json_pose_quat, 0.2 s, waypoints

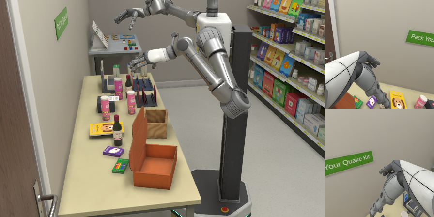R 576 -121 559, 58 50 -64, 78 -58 25, 104, tips 9 -10 133, 25 112 135, 7 113 135, -11 113 131. L 385 392 454, 57 -48 -67, -76 -63 -19, 104, tips 9 10 133, 25 -112 135, 7 -113 135, -11 -113 131. Base. Camera 152 1898 907, 8 -91 -41, -100 -9 -1
{"right": {"position": [0.576, -0.121, 0.559], "rotation": [0.078, -0.785, -0.453, -0.415], "gripper": 0.104, "thumb": [0.009, -0.010, 0.133], "index": [0.025, 0.112, 0.135], "middle": [0.007, 0.113, 0.135], "ring": [-0.011, 0.113, 0.131]}, "left": {"position": [0.385, 0.392, 0.454], "rotation": [0.089, 0.811, -0.422, 0.395], "gripper": 0.104, "thumb": [0.009, 0.010, 0.133], "index": [0.025, -0.112, 0.135], "middle": [0.007, -0.113, 0.135], "ring": [-0.011, -0.113, 0.131]}, "base": [0.000, 0.000, 0.000]}

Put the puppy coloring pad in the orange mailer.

{"left": {"position": [0.385, 0.391, 0.454], "rotation": [0.097, 0.810, -0.419, 0.398]}}
